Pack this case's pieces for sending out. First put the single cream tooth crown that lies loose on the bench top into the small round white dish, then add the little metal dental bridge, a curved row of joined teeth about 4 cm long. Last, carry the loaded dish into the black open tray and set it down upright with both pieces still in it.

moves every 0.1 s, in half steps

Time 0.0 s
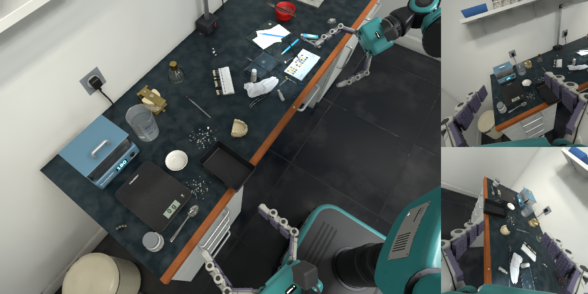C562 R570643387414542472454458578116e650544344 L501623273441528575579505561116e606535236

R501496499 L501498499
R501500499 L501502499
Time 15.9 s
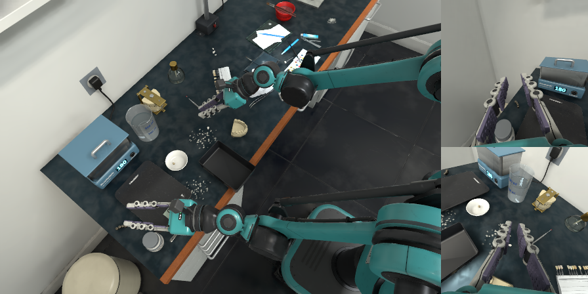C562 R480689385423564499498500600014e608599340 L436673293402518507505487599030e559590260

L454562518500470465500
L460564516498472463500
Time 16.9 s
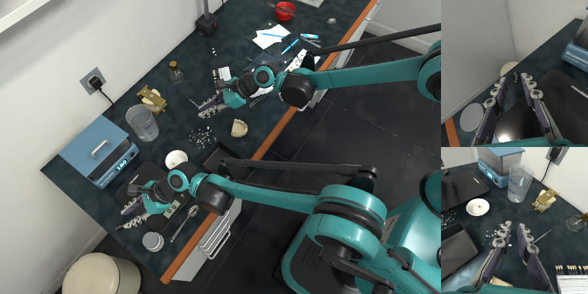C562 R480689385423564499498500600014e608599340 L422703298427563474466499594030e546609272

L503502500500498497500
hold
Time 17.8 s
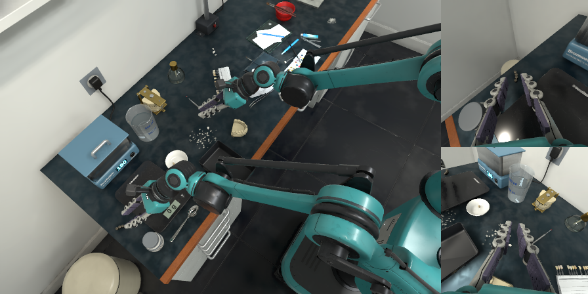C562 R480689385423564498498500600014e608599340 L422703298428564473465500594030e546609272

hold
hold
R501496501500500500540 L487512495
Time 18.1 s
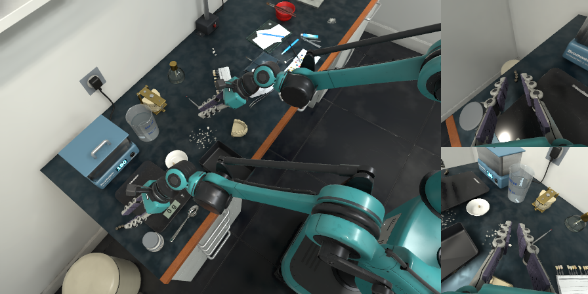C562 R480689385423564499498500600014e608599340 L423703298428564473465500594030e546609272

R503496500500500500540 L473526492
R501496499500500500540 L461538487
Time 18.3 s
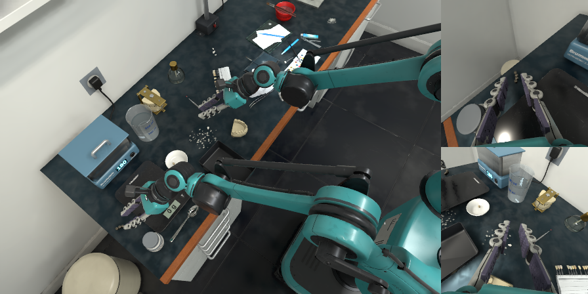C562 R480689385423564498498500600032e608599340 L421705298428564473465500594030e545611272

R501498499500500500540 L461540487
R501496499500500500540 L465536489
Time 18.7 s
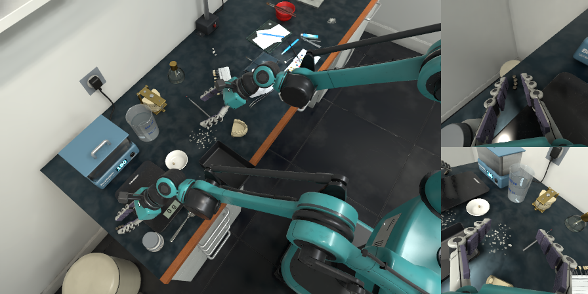C562 R480689385424564499498500600102e608599340 L414712296428564473465500594030e540619272

L486514494
hold
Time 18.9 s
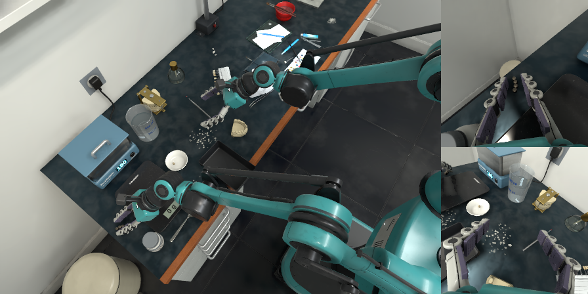C562 R480689385424565499498500600102e608599340 L412714295428564473465500594030e539621272

hold
hold
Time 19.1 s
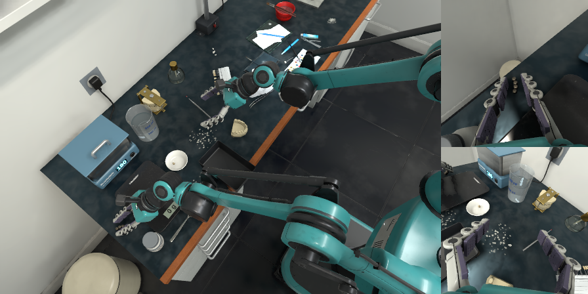C562 R480689385424565498498500600102e608599340 L412715295428564473465500594030e538622272

L501496501
hold
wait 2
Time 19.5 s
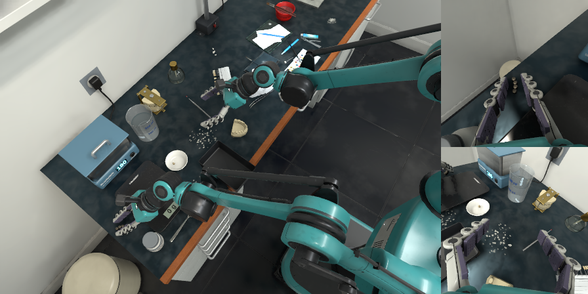C562 R480689385424565498498500600102e608599340 L412715295428564473465500594030e538622272

L503496500500500500478
hold
hold
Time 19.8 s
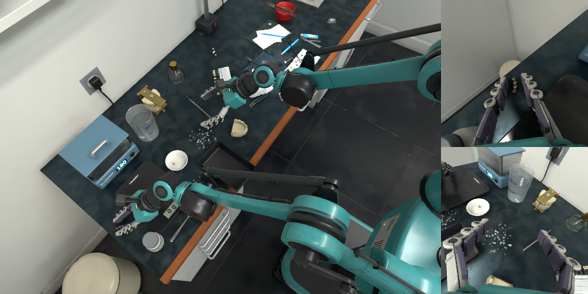C562 R480689385424565498498500600102e608599340 L412715295428564473465500594030e538622272

hold
hold
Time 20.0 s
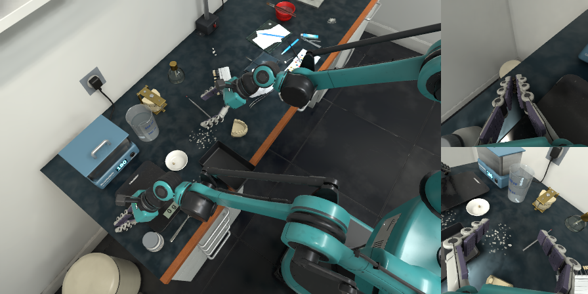C562 R480689385424565498498500600102e608599340 L412715295428564473465500594009e538622272

hold
hold
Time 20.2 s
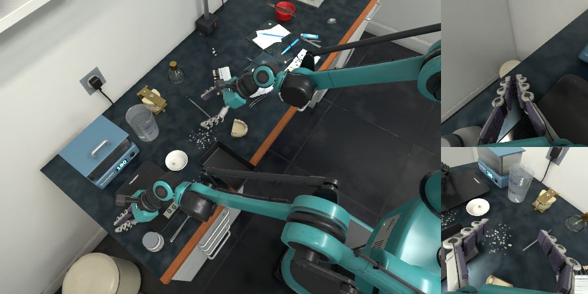C562 R480689385424565498498500600102e608599340 L412715295428564473465500594009e538622272

hold
L503472500500506500500
L508450506500514500500
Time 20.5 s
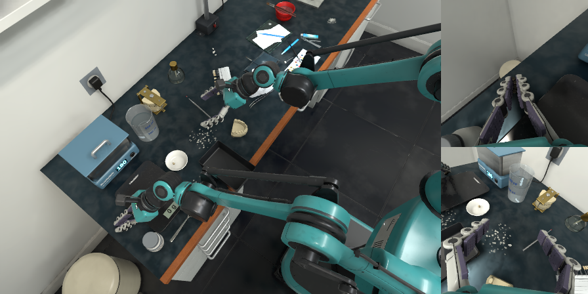C562 R480689385424565498498500600102e608599340 L412714295428564474466500594009e538621272

L527432526500522500500
L549432553500530500500
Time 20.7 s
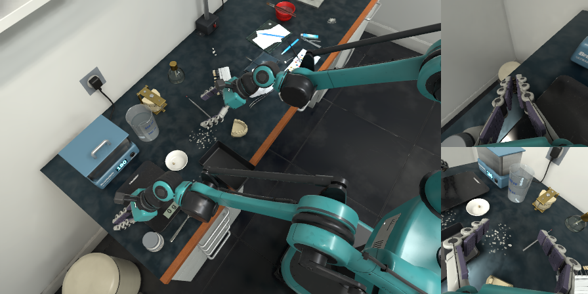C562 R480689385424565498498500600102e608599340 L413709296427564478471500596009e541616271

L571452579500534500500
L586474592500536500500
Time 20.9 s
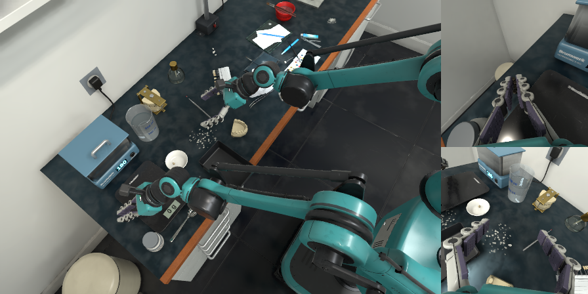C562 R480689385424564498498500600102e608599340 L419704302425565485481500598009e545610271

L593490599500536500500
L596494602500538500500
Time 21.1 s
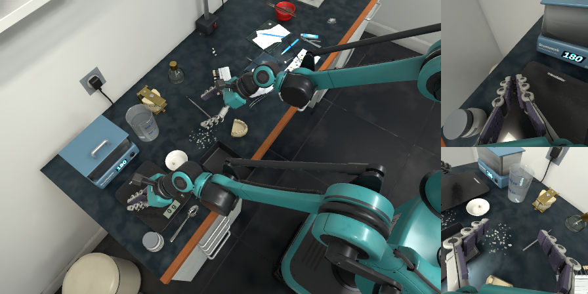C562 R480689385424565498498500600102e608599340 L426703311424564493491500600009e549606272

L596496602500538500500
L596496602500536500500
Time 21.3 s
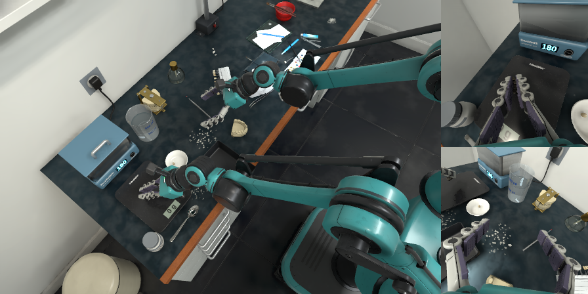C562 R480689385424565498498500600102e608599340 L434703320423564502503500600009e553603274

L596496602500536500500
L594496601500536500500
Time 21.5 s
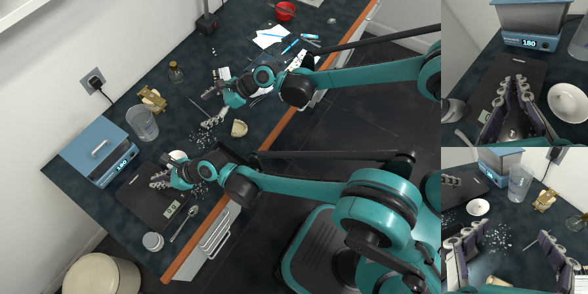C562 R480689385424565498498500600102e608599340 L442703329424564510513501599009e556600276

L592496595501536499500
L585496588501532499500
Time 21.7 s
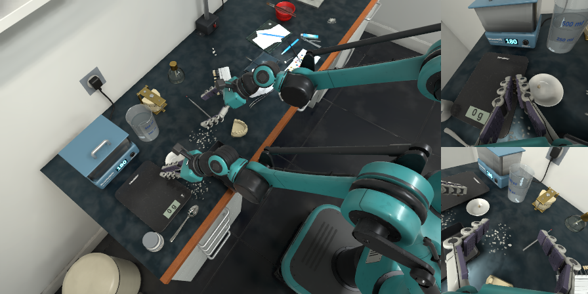C562 R480689385424565498498500600102e608599340 L450703337425564518523501597009e559599277

L568496570501526499500
L551498554500520500500
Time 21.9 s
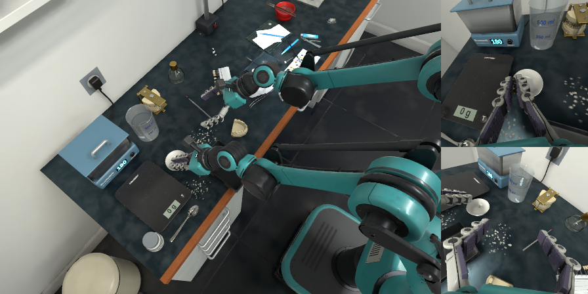C562 R480689385424564498498500600102e608599340 L457703344427564524531500595009e562598278

L530498532
L515498513500506500500
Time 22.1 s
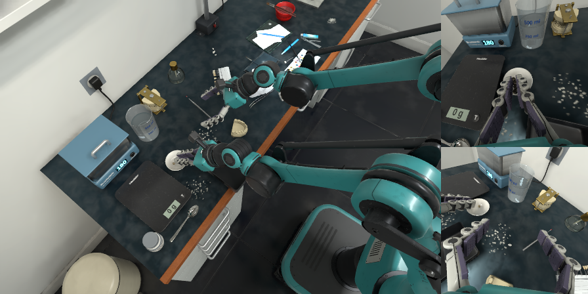C562 R480689385424564498498500600102e608599340 L460703348428564527536501593009e563597279

L506496503
L503496500501502499500
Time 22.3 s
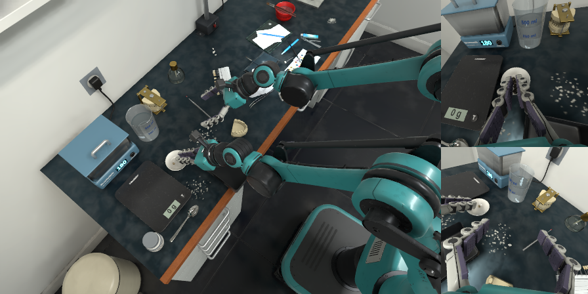C562 R480689385424564498498500600102e608599340 L460703348428564528536501593009e563597279

hold
hold
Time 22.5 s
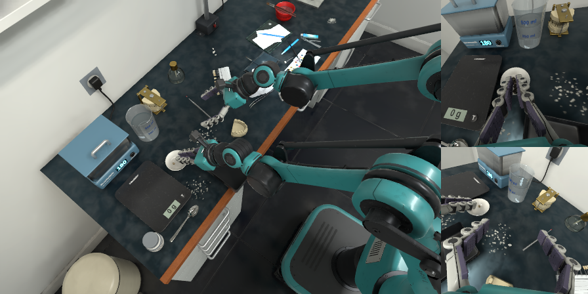C562 R480689385424564498498500600102e608599340 L461703348429564528537500593009e563597279

hold
L489512502
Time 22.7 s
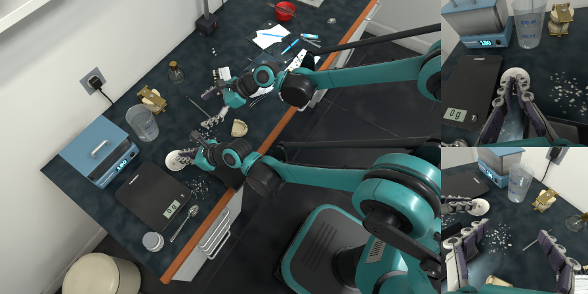C562 R480689385424564498498500600102e608599340 L460703348429564528537500593009e563597279

L477528508
L474540510
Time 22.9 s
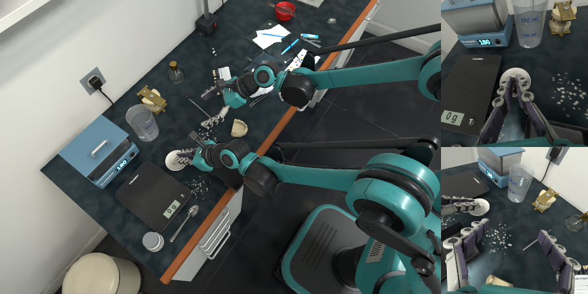C562 R480689385424564498498500600102e608599340 L459705349429564528537500593009e561599280

L478540509
L487532504
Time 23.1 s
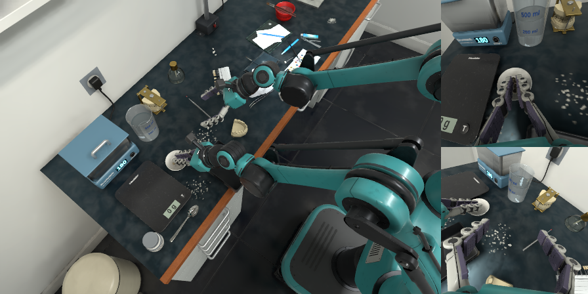C562 R480689385424565498498500600102e608599340 L456710350429564528537500593009e559603282

L493522501
L499512501
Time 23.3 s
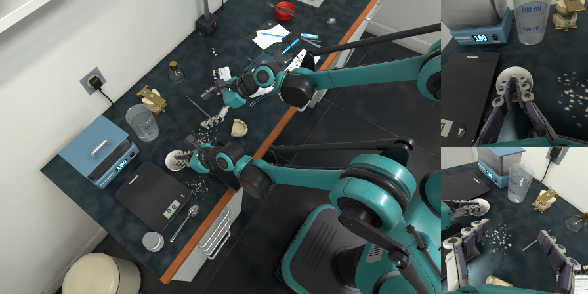C562 R480689385424565498498500600102e608599340 L455712350429564528537500593009e557605283

hold
hold
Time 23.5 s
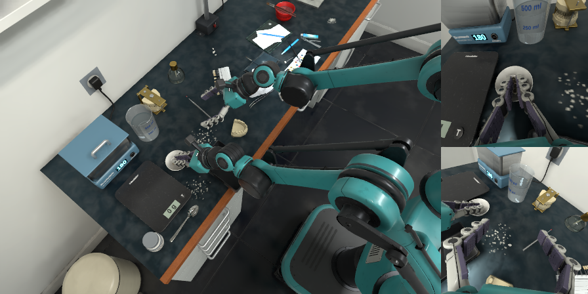C562 R480689385424564498498500600102e608599340 L455713350429564528537500593009e557605283

hold
L501496499
hold
L501496499500500500507
hold
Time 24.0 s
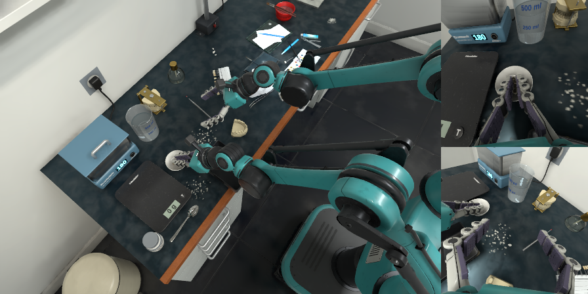C562 R480689385424564498498500600102e608599340 L455713350429564528537500593009e557605283

hold
hold
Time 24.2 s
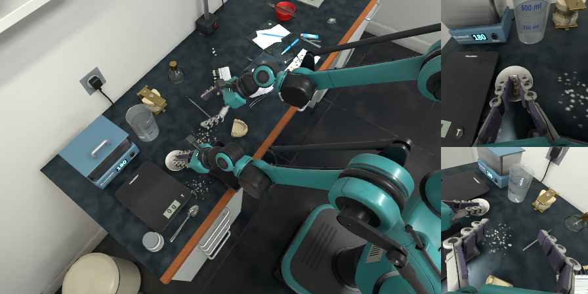C562 R480689385424564498498500600102e608599340 L455713350429564528537500593016e557605283

hold
hold
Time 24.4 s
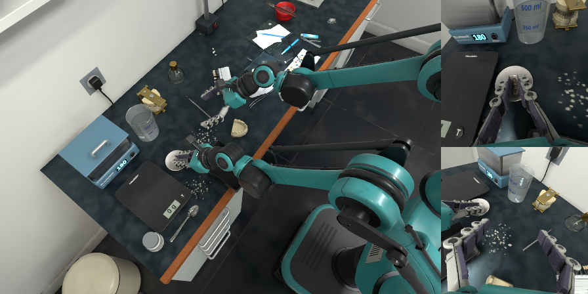C562 R480689385424564498498500600102e608599340 L455713350429564528537500593016e557605283

L502472496500496500500
L502444490500494500500
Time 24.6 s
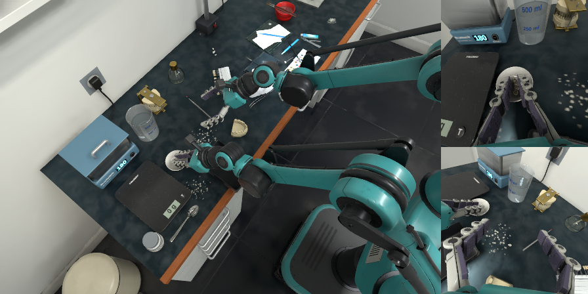C562 R480689385424565498498500600102e608599340 L455711350429565528536500593016e557605283

L507418472499492501500
R502496496 L510404449499490501500
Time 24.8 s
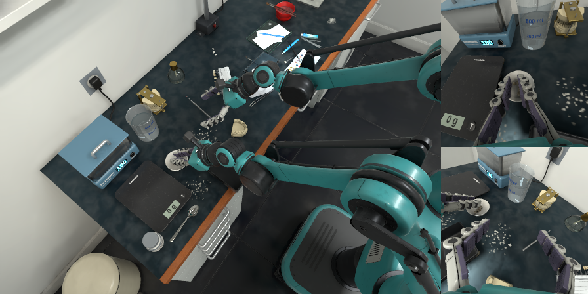C562 R480689385424564498498500600102e608599340 L456704347428565526534500594016e560600281

R494502481 L512410423501488501500
R483510461500496500500 L514424404501488501500
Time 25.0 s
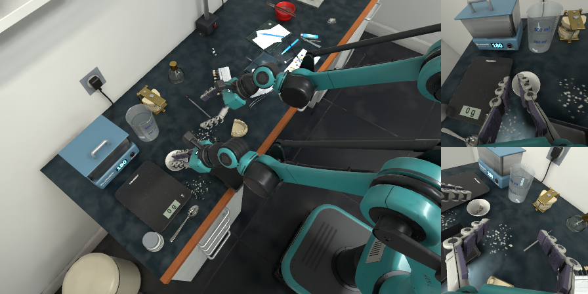C562 R479690383424564498498500600102e608599340 L457696341427565523530500595016e564594276

R470520435501492499500 L516444389501488501500
R459528418501490499500 L518460379499488501500
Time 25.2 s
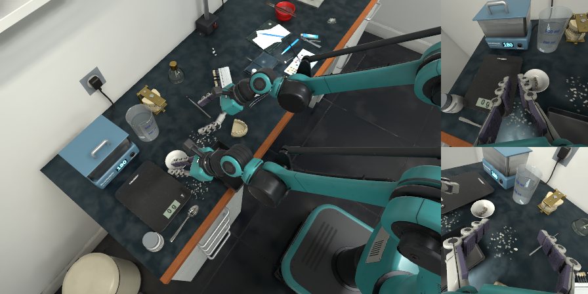C562 R476692378424565497495500600102e606600338 L458692331426564521527500596016e567589271

R455530405500490497500 L520474378499486501500
R454532404500490497500 L518484382500486500500
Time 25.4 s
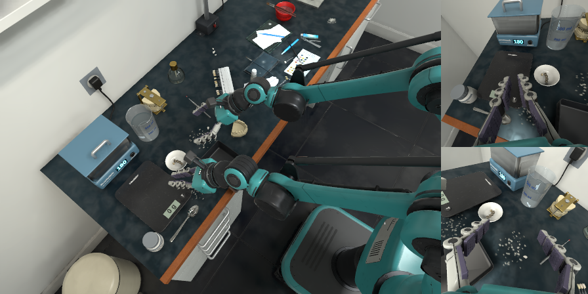C562 R473694371424565495493500600102e603602336 L460690323426564519525500597016e570585266

R456532407500490497500 L516492400500488500500
R459530412500490497500 L512494423500492500500
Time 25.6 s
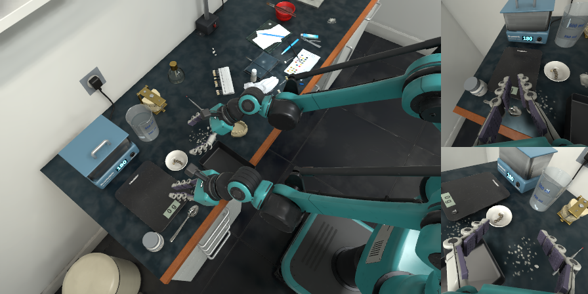C562 R468698361425566492490500599102e600604334 L461689312425564516520500598016e572583262

R466524425500490497500 L509496454
R475516441
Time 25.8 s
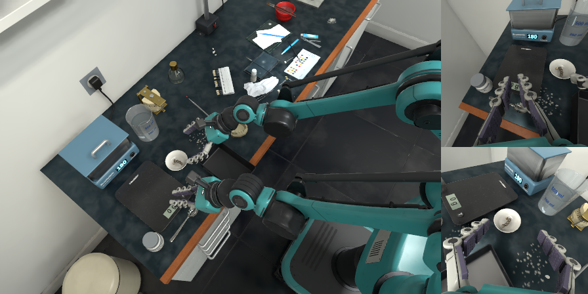C562 R465700355426567491487500599102e598606332 L462689308425564515519500598016e573582260

R487508466
R496502484500498500500
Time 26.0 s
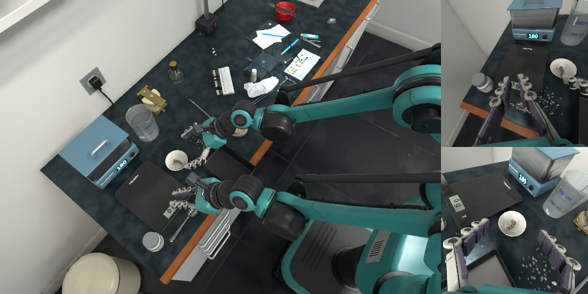C562 R464701352426567490486500599102e596607330 L462689308425564515519500598016e573582260

hold
hold
R490510498 L503496500500500500540
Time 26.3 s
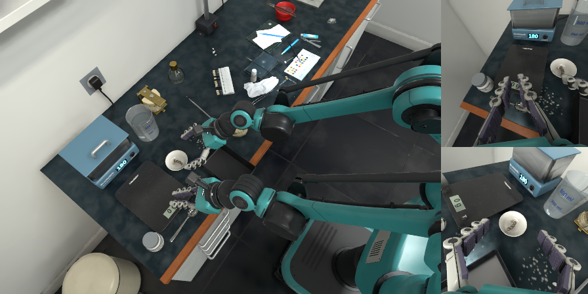C562 R464701352426567490486500599102e596607330 L462689308425564515519500598016e573582260

R476526495 L503496500500500500540
R466538493 L503496500500500500540
